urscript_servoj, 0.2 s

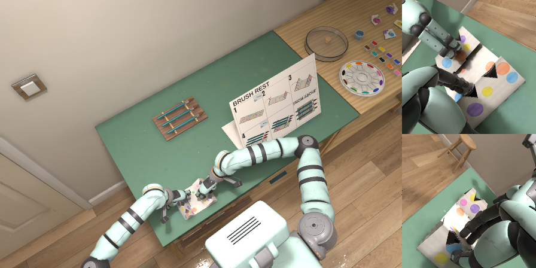R joints 83 54 -67 114 111 -63 -3, 441 -25 37, 0 0 -100, -5 100 0, 19, tips 13 24 104, 18 55 105, 4 55 105. L joints 80 60 -65 112 111 -72 1, 468 93 21, 0 15 -99, -6 99 15, 81, tips 12 10 103, 18 -89 104, 4 -90 105. Torso joints 147. Base. Camera 112 133 1285, 41 -19 -89, -48 -88 -4
servoj([1.4552, 0.9484, -1.1759, 1.9948, 1.9364, -1.0944, -0.0519]) # right
rq_move(196) # right
set_thumb([0.013, 0.024, 0.104]) # right
set_index([0.018, 0.055, 0.105]) # right
set_middle([0.004, 0.055, 0.105]) # right
servoj([1.4008, 1.0402, -1.1362, 1.9632, 1.9439, -1.2622, 0.0089]) # left
rq_move(0) # left
set_thumb([0.012, 0.010, 0.103]) # left
set_index([0.018, -0.089, 0.104]) # left
set_middle([0.004, -0.090, 0.105]) # left
set_torso([0.147])
set_base([0.000, 0.000, 0.0000])

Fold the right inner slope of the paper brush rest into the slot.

servoj([1.4550, 0.9484, -1.1754, 1.9933, 1.9377, -1.0947, -0.0538]) # right
rq_move(197) # right
set_thumb([0.012, 0.024, 0.104]) # right
servoj([1.4063, 1.0311, -1.1468, 1.9558, 1.9433, -1.2737, 0.0158]) # left
set_middle([0.004, -0.095, 0.105]) # left
